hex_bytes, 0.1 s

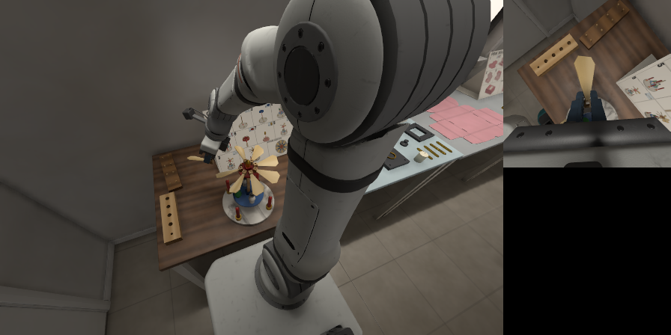R -146 473 427, -36 93 6, 19 1 98, 11. Base. Camera 728, 0 78 63, 100 0 0

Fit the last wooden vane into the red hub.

72B7B97447DC80B879F15800800800
